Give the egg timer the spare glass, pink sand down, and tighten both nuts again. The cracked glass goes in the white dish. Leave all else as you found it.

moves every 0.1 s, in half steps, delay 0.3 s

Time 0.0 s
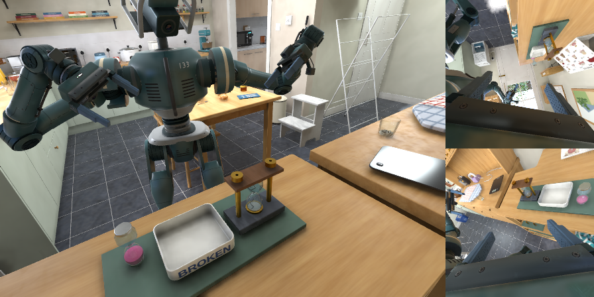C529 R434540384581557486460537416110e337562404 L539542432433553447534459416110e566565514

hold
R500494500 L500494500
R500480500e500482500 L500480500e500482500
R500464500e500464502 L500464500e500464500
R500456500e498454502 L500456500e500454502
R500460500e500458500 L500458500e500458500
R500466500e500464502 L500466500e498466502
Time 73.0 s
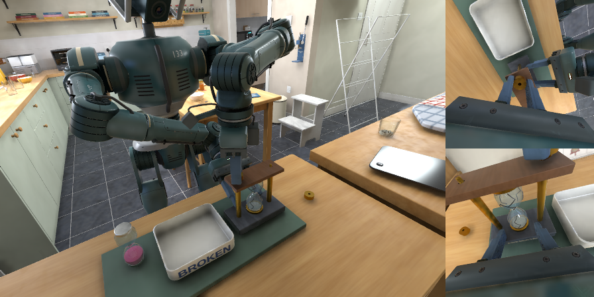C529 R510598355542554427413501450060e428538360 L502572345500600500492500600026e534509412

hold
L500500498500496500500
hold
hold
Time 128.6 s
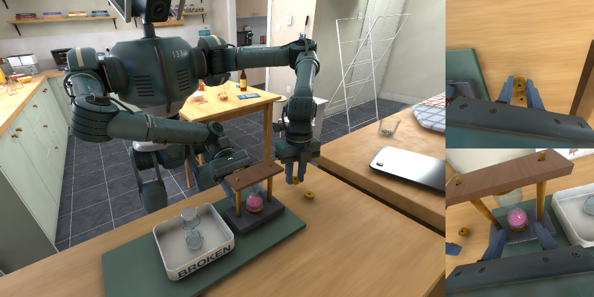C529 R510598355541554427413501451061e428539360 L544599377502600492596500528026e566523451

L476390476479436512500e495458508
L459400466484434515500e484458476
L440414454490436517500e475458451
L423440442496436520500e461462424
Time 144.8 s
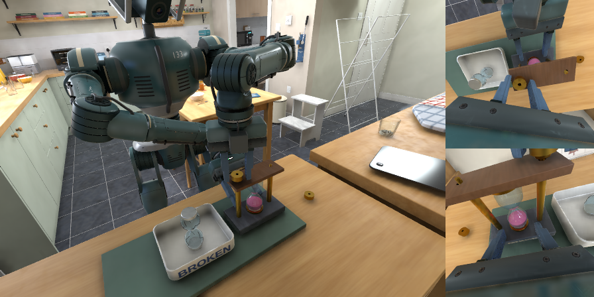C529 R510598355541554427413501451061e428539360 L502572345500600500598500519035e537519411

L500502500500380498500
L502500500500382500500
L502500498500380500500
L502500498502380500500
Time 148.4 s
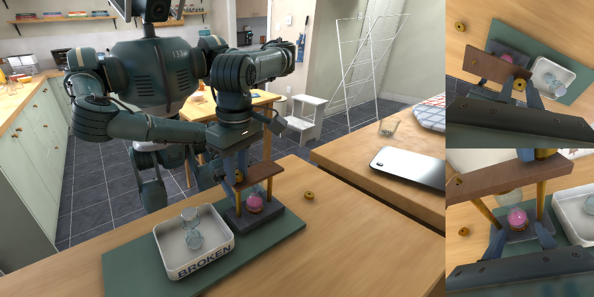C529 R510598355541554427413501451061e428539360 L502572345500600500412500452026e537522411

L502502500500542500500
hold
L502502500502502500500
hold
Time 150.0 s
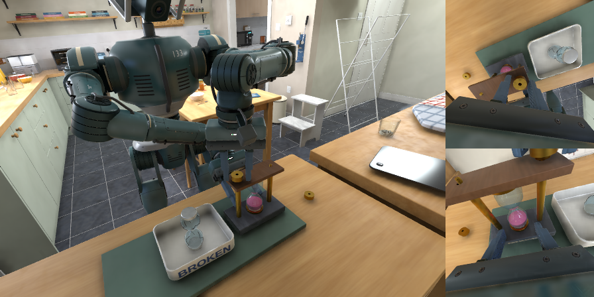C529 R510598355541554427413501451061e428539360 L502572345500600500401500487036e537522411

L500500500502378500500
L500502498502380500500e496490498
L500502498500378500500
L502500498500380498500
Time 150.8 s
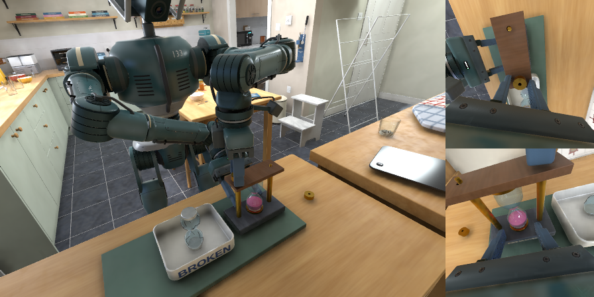C529 R510598355541554427413501451061e428539360 L502572345500600500532500405036e537520411

L500500498502378500500
L500500498500380500500
L500500498500378500500
L502502500500378500500
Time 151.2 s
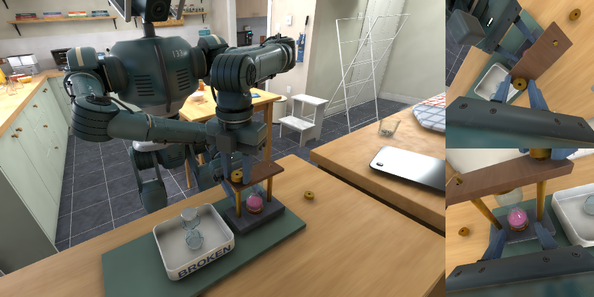C529 R510598355541554427413501451061e428539360 L502572345500600500594500465036e537520411

L500502498502378500500e496486500
L500502498502380500500
L500500498500380498500
L502502498500378498500
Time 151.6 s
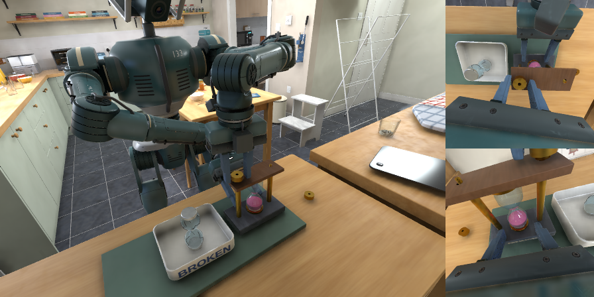C529 R510598355541554427413501451061e428539360 L502572345500600499591501541036e537519411

L500502498500382500500
L500502500502380500500
L500500500502380500500
L502500498500382500486
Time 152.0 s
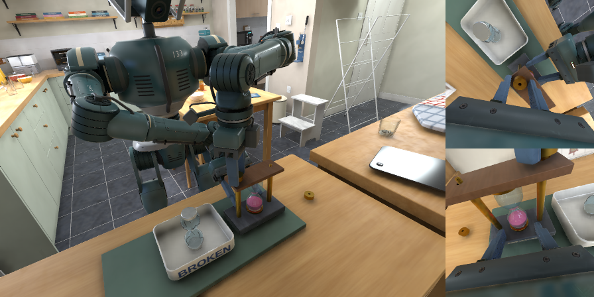C529 R510598355541554427413501451061e428539360 L502572345500600500515500599036e536516411

L502500498500410500500
L500502498500460500500
L500502498500490500500
hold
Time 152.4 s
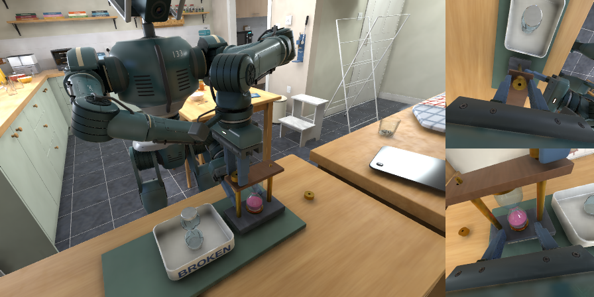C529 R510598355541554427413501451061e428539360 L502572345500600500442500581036e536515412

L500502498500530500500
L500502498500578502500
L500502498500610502500
L500502498500618500500
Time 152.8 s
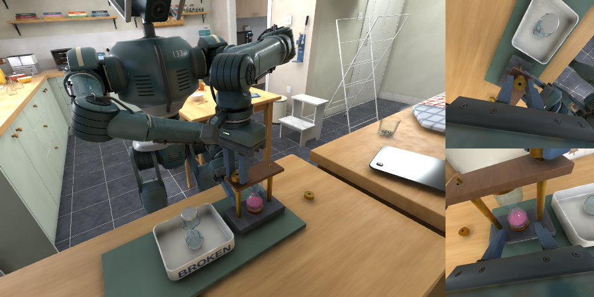C529 R510598355541554427413501451061e428539360 L502572345500600500430500571026e536515412

L500502498500622500500
L500502498500620500500
L500502498500620500500
L500502498500620500500
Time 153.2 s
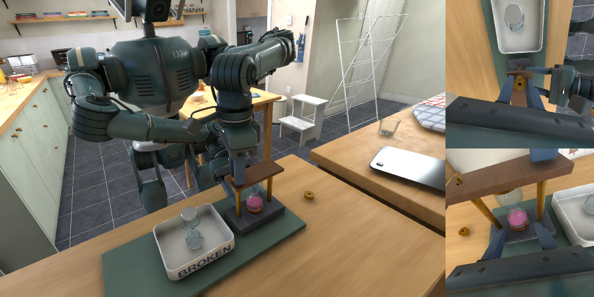C529 R510598355541554427413501451061e428539360 L502572345500600500489500599026e536516411

L500502498500620502500
L500502498500622502500
L500502498500620502500
L500502498500622502500
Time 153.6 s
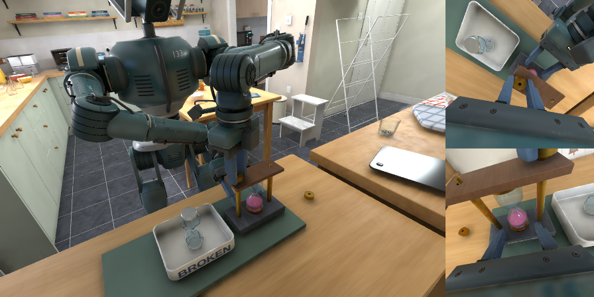C529 R510598355541554427413501451061e428539360 L502572345500600500578500563026e536518411

L500502500500620502500
L500502500500620502500
L502502500500620502500
L502504498500622502500
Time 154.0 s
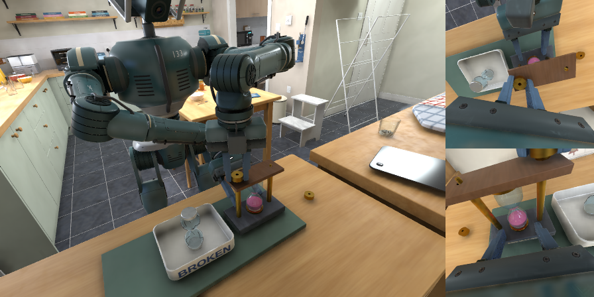C529 R510598355541554427413501451061e428539360 L502572345500600500598500479026e537520411

L502504498500620500500
L502504498500620500500
L502504498500620500500
L502504498500622500500
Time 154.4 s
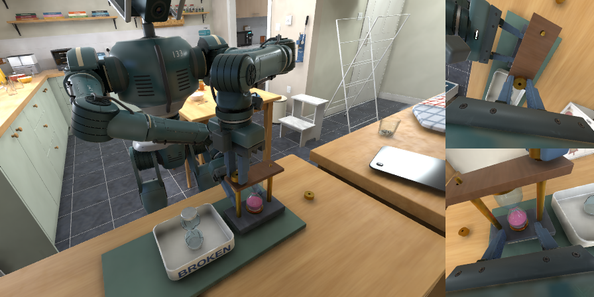C529 R510598355541554427413501451061e428539360 L502572345500600500546500411026e537521411

L502504498500620500500
L502504498500622502500
L502504498500620502500e504498504
L502504498500618500500
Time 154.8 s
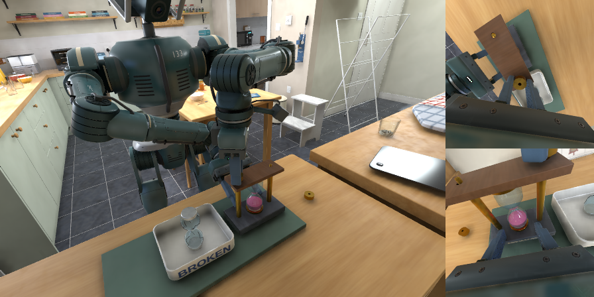C529 R510598355541554427413501451061e428539360 L502572345500600500460500408026e537522411

L502504498500622500500
L502504498500620500500
L502504498500588500500
L502504498500542500500
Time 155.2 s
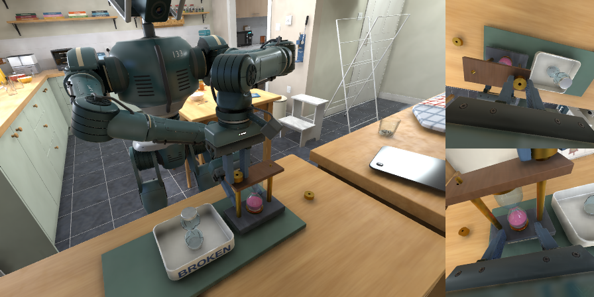C529 R510598355541554427413501451061e428539360 L502572345500600500404500473026e537522411

hold
hold
L500504498500500500510
L500504498500500500509
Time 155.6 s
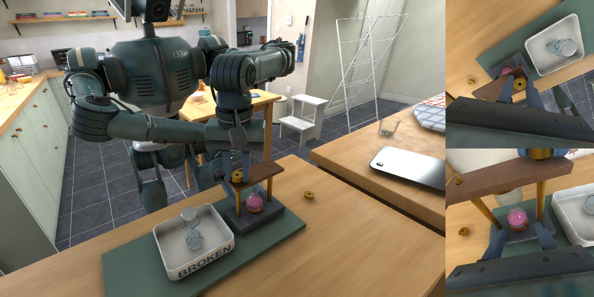C529 R510598355541554427413501451061e428539360 L502572345500600500403500524026e537523411

hold
L502500498
L502500500500488500500
L502500498500448500500
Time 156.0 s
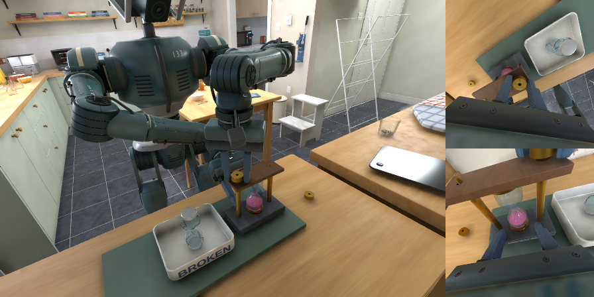C529 R510598355541554427413501451061e428539360 L502573345500600500403500524035e537523411

L500500498500408500500
L500500498500390500500
L500502500500386500500
L500502498500386500500
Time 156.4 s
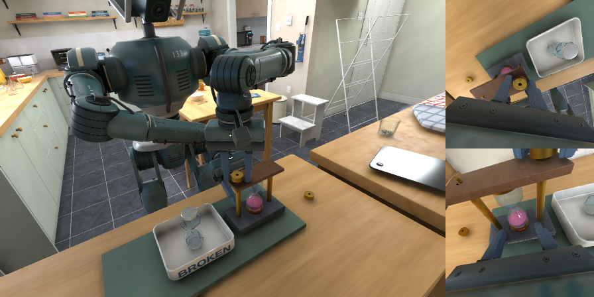C529 R510598355541554427413501451061e428539360 L502573345500600500400500499035e537522411

L500500498500386500500
L500500498500386500500
L502502498502388500500
L502502498502386500500
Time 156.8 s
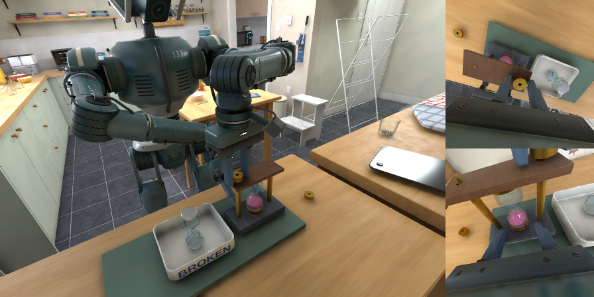C529 R510598355541554427413501451061e428539360 L502573345500600500426500433035e537522411

L500502498500386500500e502488504
L500502500500388500500
L502500500500386500500
L502500498500386500500
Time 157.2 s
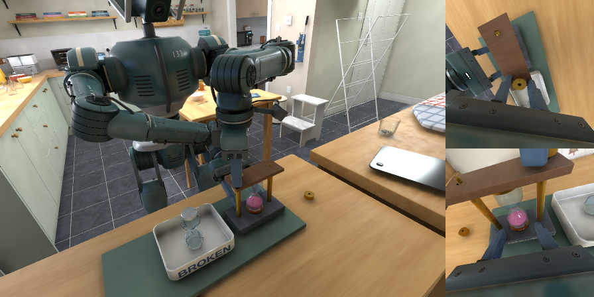C529 R510598355541554427413501451061e428539360 L502573345500600500511500401035e537521411

L500502498500386500500
L500502498500386500500
L500502498502386500500
L500502498502388500500
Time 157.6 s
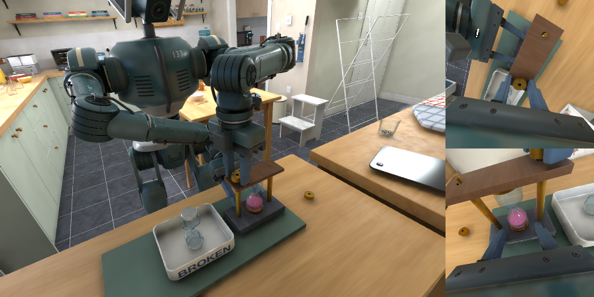C529 R510598355541554427413501451061e428539360 L502573345500600500581500441035e537520411

L500502498500386500500
L502500500500386498500
L502500500502396500482
L500500498500438500500
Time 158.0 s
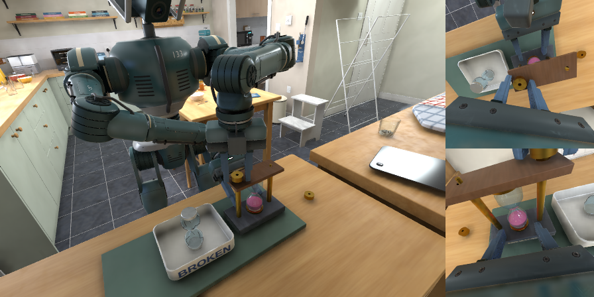C529 R510598355541554427413501451061e428539360 L502573345500600500598500521035e537519411

L500502498500478500500
hold
L500502498500510500500
L500502498500544500500
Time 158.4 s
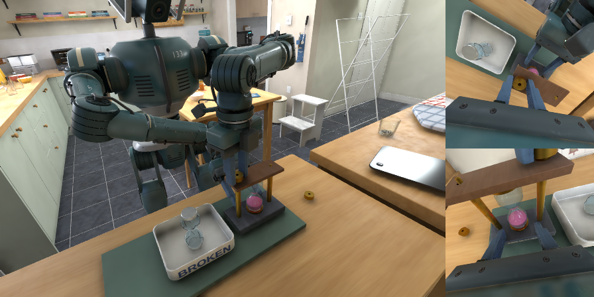C529 R510598355541554427413501451061e428539360 L502573345500600500570500571026e537518411

L500502498500580500500
L500502498500598500500
L500502498500600500500
L500502498500598500500
